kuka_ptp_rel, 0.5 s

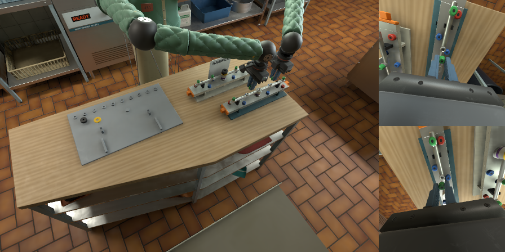R joints 100 -6 -101 73 103 -81 -22, 756 335 160, 0 0 -100, -99 -15 0, 14. L joints 108 69 -111 105 95 -84 -46, 730 485 157, 0 -1 -100, 99 15 -1, 14. Torso joints 630. Base. Camera 1358 -245 938, -50 22 -84, 33 94 5

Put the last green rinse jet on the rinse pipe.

R: PTP_REL {A1 -0.02, A2 -0.17, A3 0.00, A4 -0.20, A5 0.01, A6 -0.05, A7 -0.03}
R: GRIP(0.0)
L: PTP_REL {A1 0.08, A2 0.33, A3 -0.14, A4 -0.70, A5 0.03, A6 -0.02, A7 -1.03}
L: GRIP(0.0)
SET_base({forward 0.0, left 0.1, turn_left 0.06})
